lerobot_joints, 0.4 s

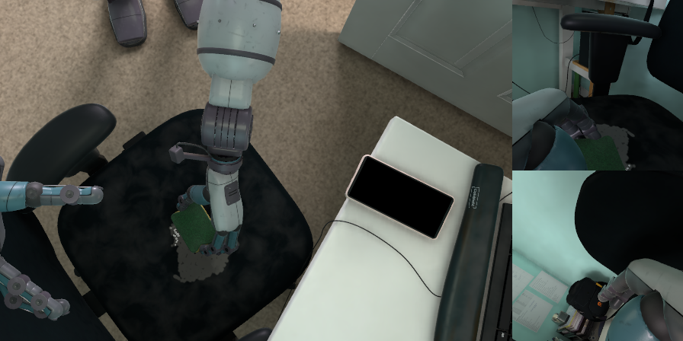R joints 21 6 0 128 32 -37 69, 671 -114 981, 55 83 -4, 83 -55 -4, 119, tips 21 -14 152, 30 130 154, 6 130 155. L joints 29 9 -24 82 9 -30 53, 681 -7 514, 18 -59 -79, -96 -29 0, 77, tips 22 -9 153, 30 -106 154, 6 -108 154. Torso joints 448. Camera 688 114 1678, -7 2 -100, 26 96 0
{"right_j1.pos": 20.6, "right_j2.pos": 6.2, "right_j3.pos": -0.4, "right_j4.pos": 127.5, "right_j5.pos": 31.9, "right_j6.pos": -37.4, "right_j7.pos": 69.3, "right_grip.pos": 100, "right_thumb_x.pos": 21.3, "right_thumb_y.pos": -13.6, "right_thumb_z.pos": 151.9, "right_index_x.pos": 29.9, "right_index_y.pos": 129.6, "right_index_z.pos": 153.6, "right_middle_x.pos": 5.8, "right_middle_y.pos": 130.2, "right_middle_z.pos": 154.5, "left_j1.pos": 29.2, "left_j2.pos": 8.6, "left_j3.pos": -24.4, "left_j4.pos": 82.1, "left_j5.pos": 8.8, "left_j6.pos": -29.9, "left_j7.pos": 52.8, "left_grip.pos": 65, "left_thumb_x.pos": 21.7, "left_thumb_y.pos": -9.4, "left_thumb_z.pos": 152.9, "left_index_x.pos": 29.8, "left_index_y.pos": -105.6, "left_index_z.pos": 154.3, "left_middle_x.pos": 6.2, "left_middle_y.pos": -107.8, "left_middle_z.pos": 154.4, "t1.pos": 448.2}

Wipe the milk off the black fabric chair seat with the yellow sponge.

{"right_j1.pos": 20.6, "right_j2.pos": 6.3, "right_j3.pos": -0.4, "right_j4.pos": 127.5, "right_j5.pos": 31.9, "right_j6.pos": -37.4, "right_j7.pos": 69.3, "right_grip.pos": 100, "right_thumb_x.pos": 21.2, "right_thumb_y.pos": -13.5, "right_thumb_z.pos": 151.9, "right_index_x.pos": 30.0, "right_index_y.pos": 129.5, "right_index_z.pos": 153.6, "right_middle_x.pos": 5.7, "right_middle_y.pos": 130.2, "right_middle_z.pos": 154.5, "left_j1.pos": 30.6, "left_j2.pos": 4.0, "left_j3.pos": -24.0, "left_j4.pos": 79.2, "left_j5.pos": 5.1, "left_j6.pos": -30.4, "left_j7.pos": 52.9, "left_grip.pos": 52, "left_thumb_x.pos": 21.6, "left_thumb_y.pos": -13.5, "left_thumb_z.pos": 153.0, "left_index_x.pos": 29.8, "left_index_y.pos": -104.0, "left_index_z.pos": 154.4, "left_middle_x.pos": 6.1, "left_middle_y.pos": -105.3, "left_middle_z.pos": 154.1, "t1.pos": 448.1}
